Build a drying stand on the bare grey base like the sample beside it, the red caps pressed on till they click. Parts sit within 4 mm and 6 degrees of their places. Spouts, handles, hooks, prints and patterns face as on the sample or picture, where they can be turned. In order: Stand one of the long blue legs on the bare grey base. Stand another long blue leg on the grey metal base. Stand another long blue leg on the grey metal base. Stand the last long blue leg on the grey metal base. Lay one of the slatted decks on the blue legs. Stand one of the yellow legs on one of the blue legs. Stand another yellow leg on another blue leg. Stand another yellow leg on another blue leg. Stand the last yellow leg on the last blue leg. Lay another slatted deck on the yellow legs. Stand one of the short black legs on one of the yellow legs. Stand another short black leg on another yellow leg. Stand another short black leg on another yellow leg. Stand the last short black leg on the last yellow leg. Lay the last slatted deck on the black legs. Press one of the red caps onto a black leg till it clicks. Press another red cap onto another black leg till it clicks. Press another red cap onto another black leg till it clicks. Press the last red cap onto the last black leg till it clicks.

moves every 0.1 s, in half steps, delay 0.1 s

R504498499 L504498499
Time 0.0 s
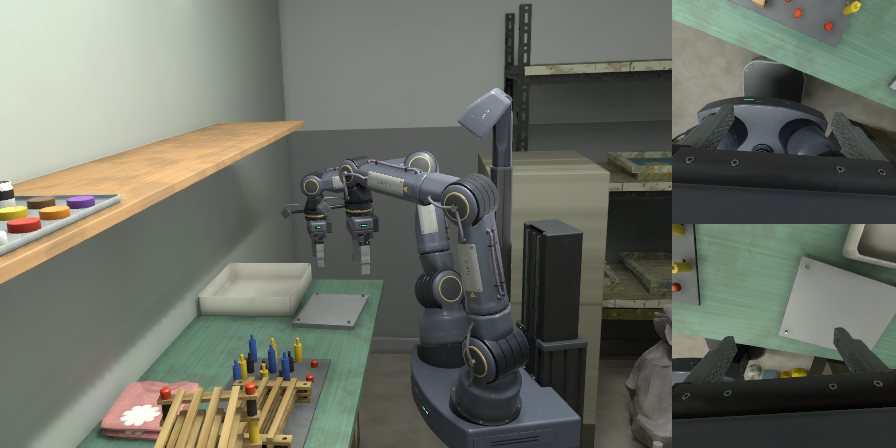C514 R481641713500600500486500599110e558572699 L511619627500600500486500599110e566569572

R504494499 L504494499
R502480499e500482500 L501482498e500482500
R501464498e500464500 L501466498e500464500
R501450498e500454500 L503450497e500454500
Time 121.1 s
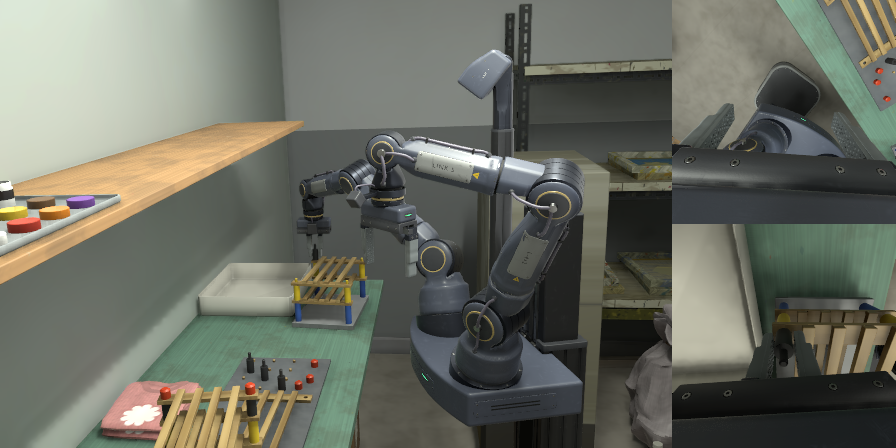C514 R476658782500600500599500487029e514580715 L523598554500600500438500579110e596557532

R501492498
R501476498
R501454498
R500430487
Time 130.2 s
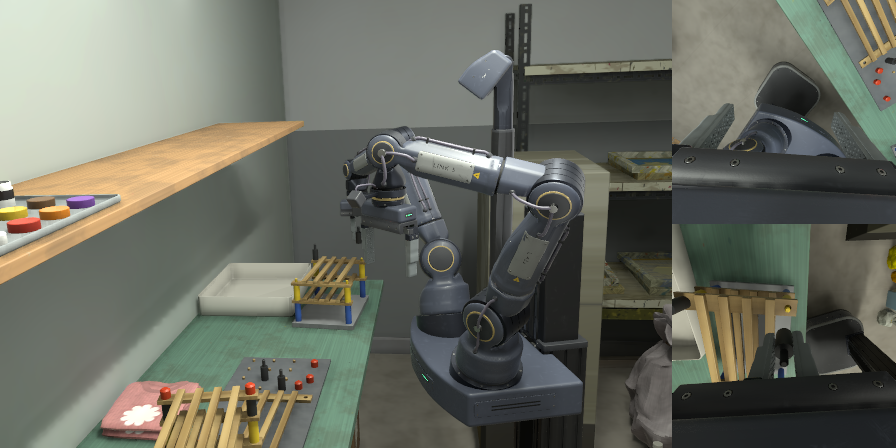C514 R514641771500600500600500492018e541555701 L523598554500600501438500579110e596557532

R506520507
hold
hold
R502498499
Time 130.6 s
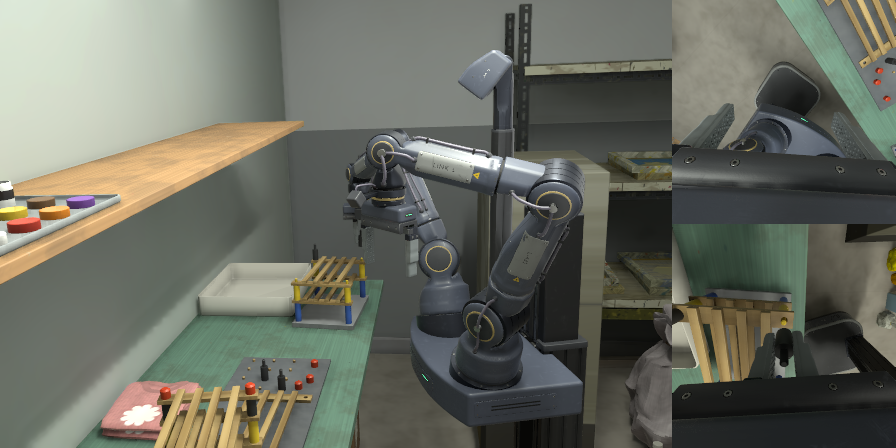C514 R515644773500600500600500492018e538557703 L523598554500600500438500579110e596557532

R502502499
R502516499
R502534499
R502542499
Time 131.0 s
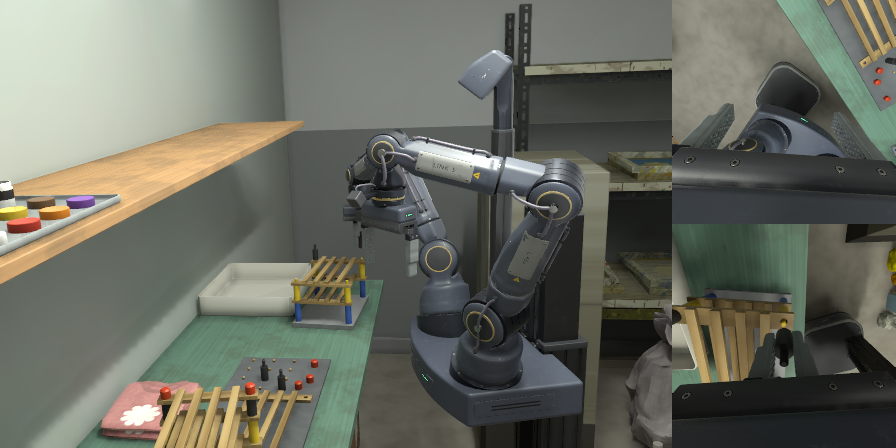C514 R516647773500600500600500492018e537558703 L523598554500600500438500579110e596557532

R502538499
R502530499
R502522499
R502520499
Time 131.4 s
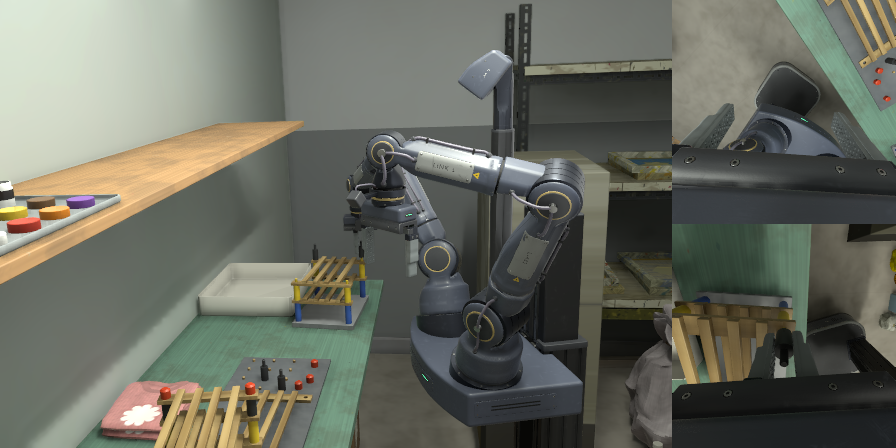C514 R516655773500600500600500492018e534560705 L523598554500600500438500579110e596557532

R501520498
R502524499
R502524499
R504520499
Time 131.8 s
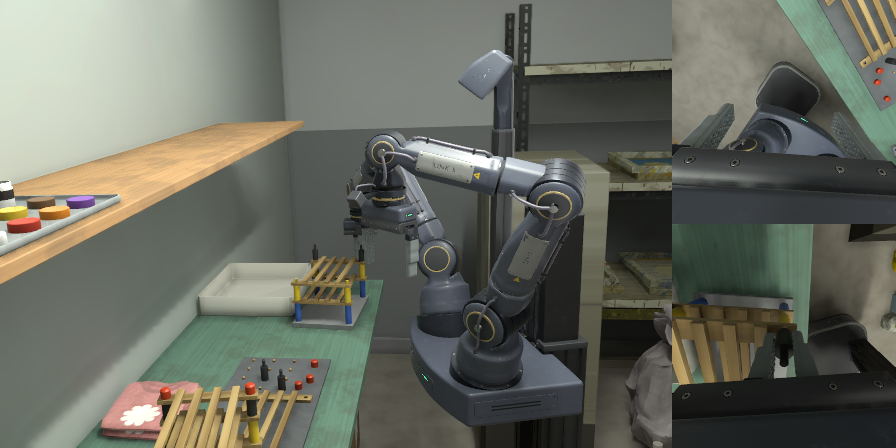C514 R515658773500600500600500492018e532561706 L523598553500600501438500579110e596557532

hold
hold
R502510499
R502502499499500498515
R502500499
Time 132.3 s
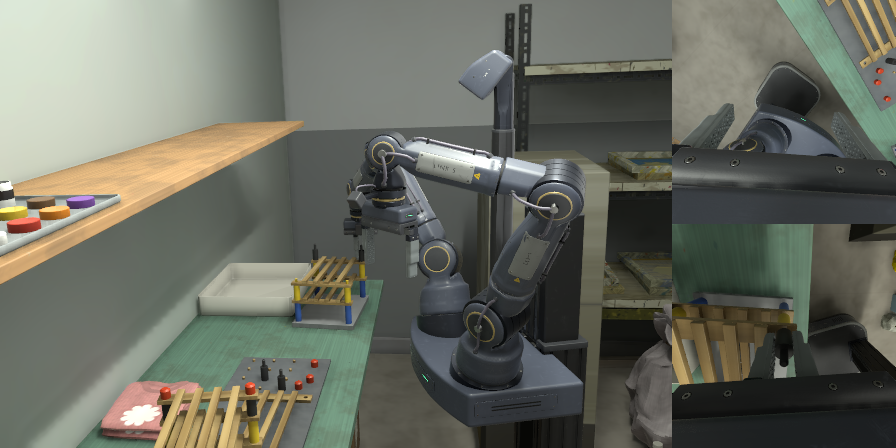C514 R515658773500600500600500492018e532561706 L523598553500600501438500579110e596557532

hold
R504500499
hold
hold
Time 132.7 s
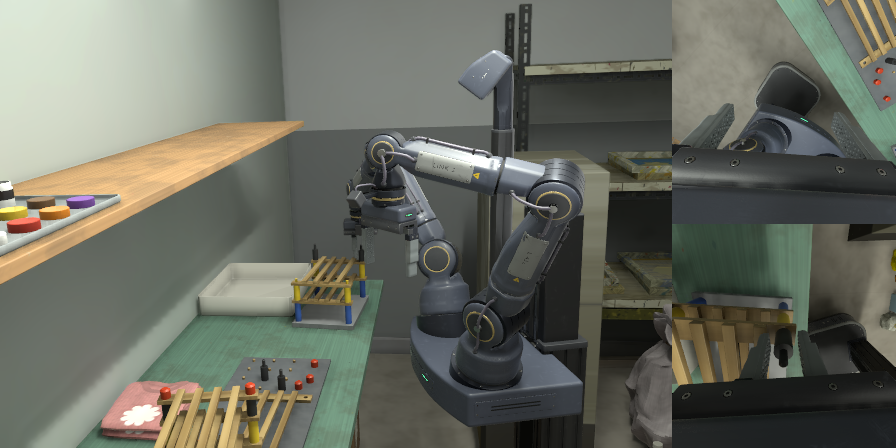C514 R516658773500600500600500492033e532561706 L523598554500600500438500579110e596558532

R502494499
R502476499
R501456498e514486485
R497432489e529476477
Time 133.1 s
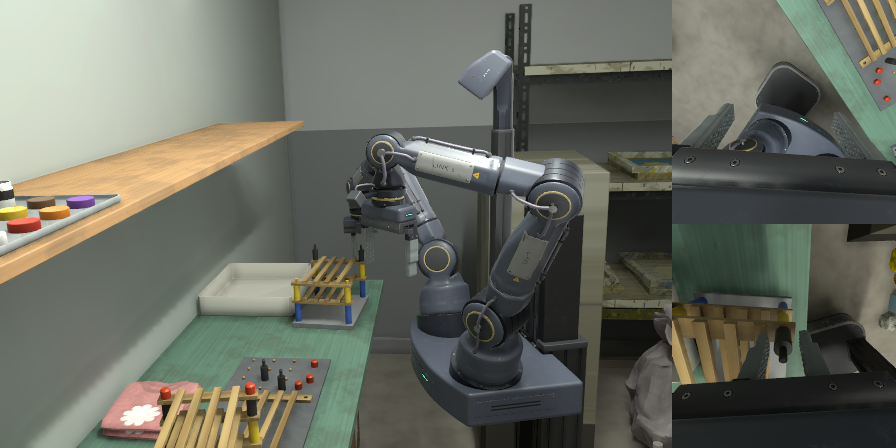C514 R516655773500600500600500492033e533561706 L523598554500600500438500579110e596557532

R488422474e543470470
R476440447e555466467
R463476419e557470468
R454504403e553476476
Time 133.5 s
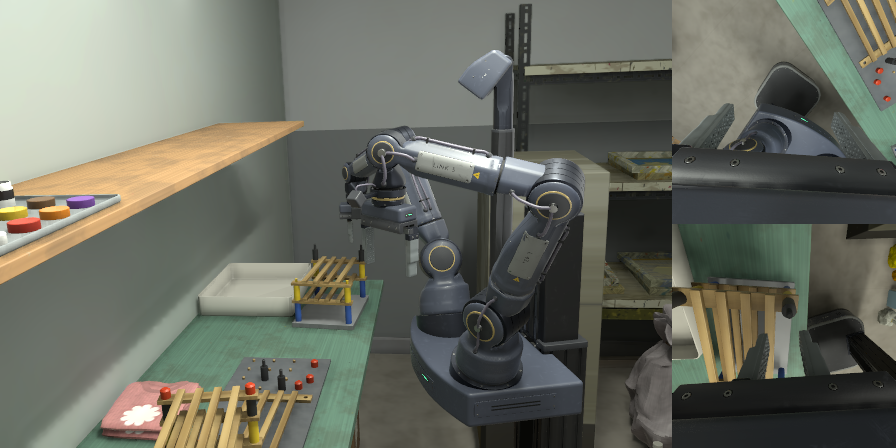C514 R512642765500600500600500492033e541555700 L523598554500600500438500579110e596557532

R450520398e545484484
R452526397e534490490
R452526397e522492491
R453524399e507494489
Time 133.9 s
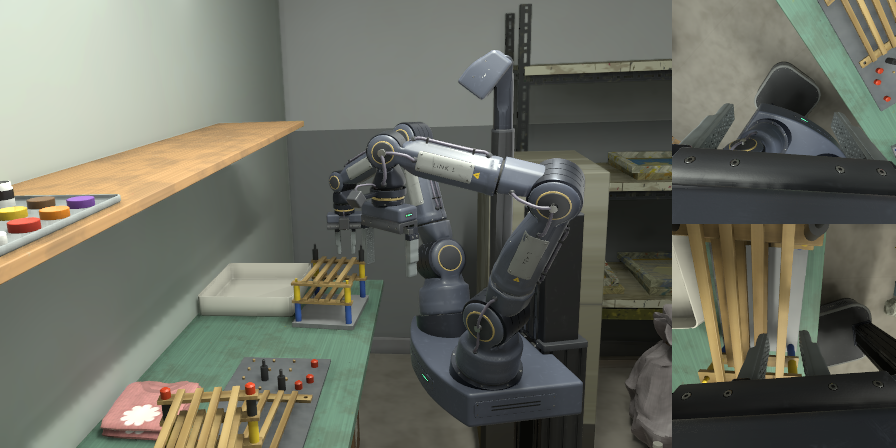C514 R501646744501600500600499492033e551551696 L523598554500600500438500579110e596557532

R450524398e493496483
R450524398e480498477
R450524398500502500500e470498469
R453524399e464498463
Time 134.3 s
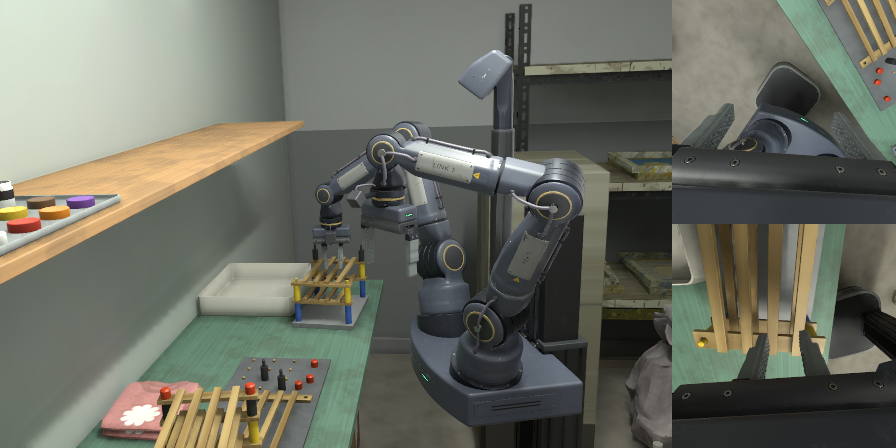C514 R491651723501600500600499492033e550550693 L523598554500600500438500579110e596557532

R453524399e458502456
R453524401499500502500e456504451
R450526398e452508445
R450524398
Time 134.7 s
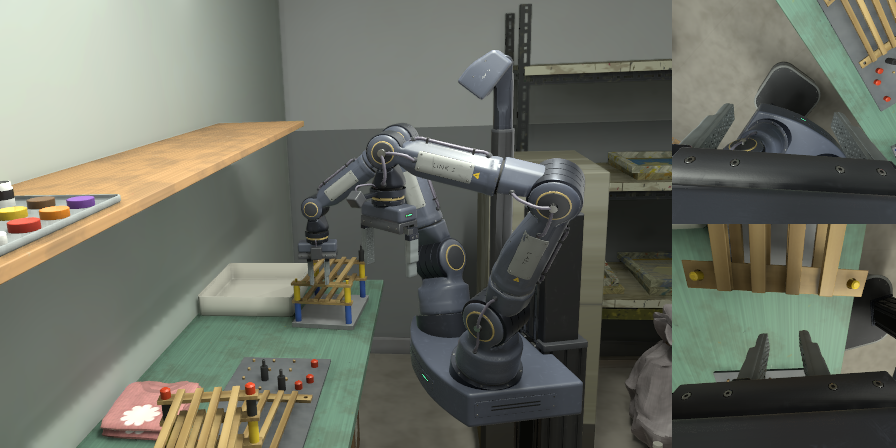C514 R481657702500600500600500491033e541551684 L523598554500600500438500579110e596557532

R451524400
R453524399
R453524401
R451524400
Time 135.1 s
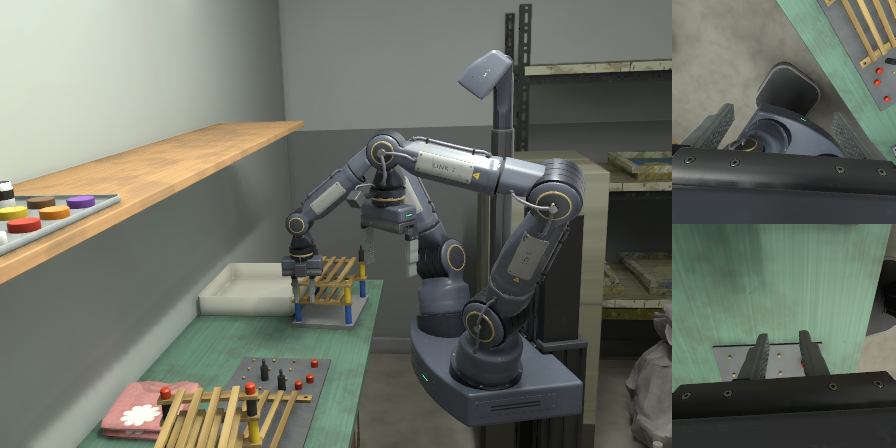C514 R470662681500600501600500491033e531553672 L523598553500600500438500579110e596557532

R451524400
R453524401
R453524399
R453524401
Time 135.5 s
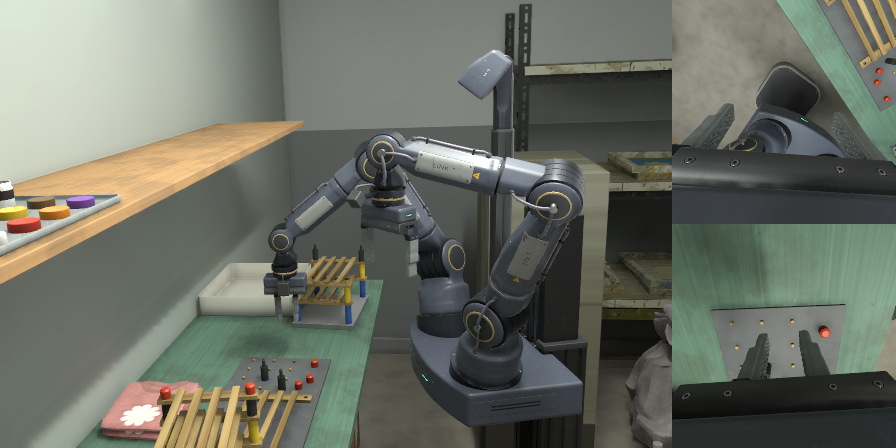C514 R460668659500600501600500491033e522559658 L523598553500600500438500579110e596557532

R452524404498502501500
R453524406
R460524416
R475528445
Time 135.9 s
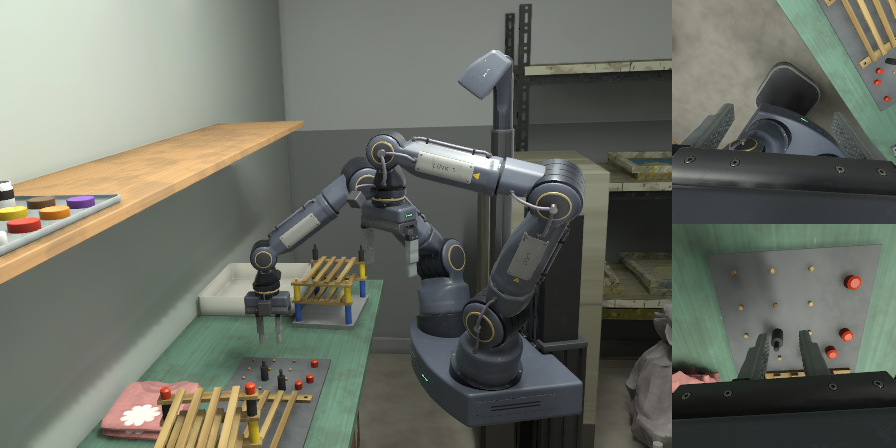C514 R450673639500600500600500490033e515568646 L523598553500600501438500579110e596558532

R488530474
R496520493
R500506500
hold
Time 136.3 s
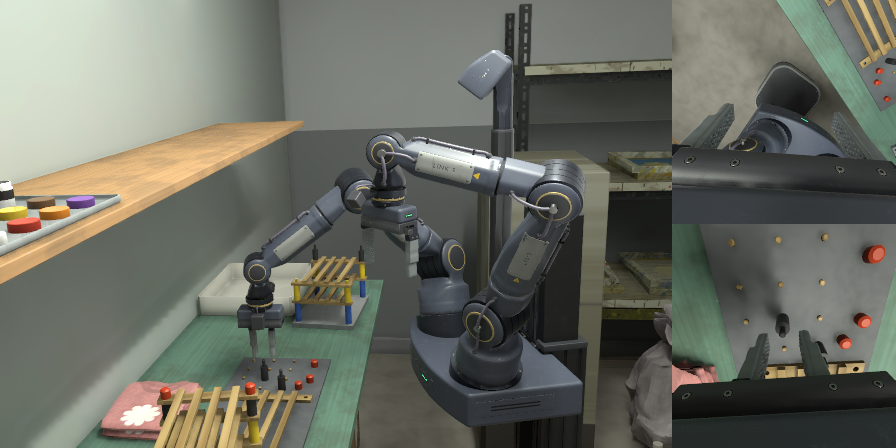C514 R447678633500600500600500490033e511574641 L523598553500600501438500579110e596558532

hold
R501514502
R499532502
R499548502
R501554502
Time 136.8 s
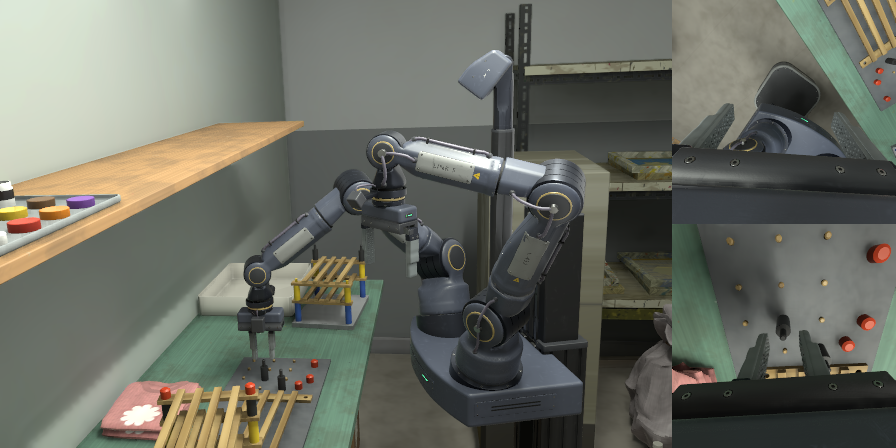C514 R447681633500600500600500490033e509576641 L523598553500600501438500579110e596558532

R502548501
R502536501
R502516501
hold
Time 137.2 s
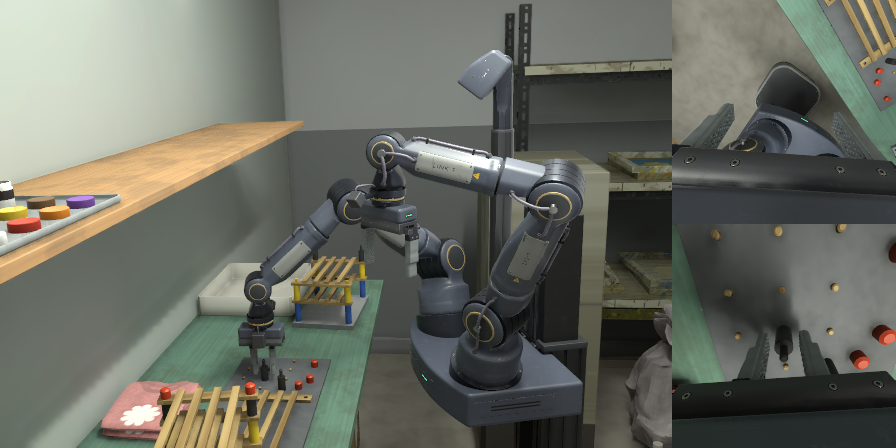C514 R446691633500600500600500490033e505581639 L523598553500600501438500579110e596558532

R501498502
R501498502500500500467
hold
hold
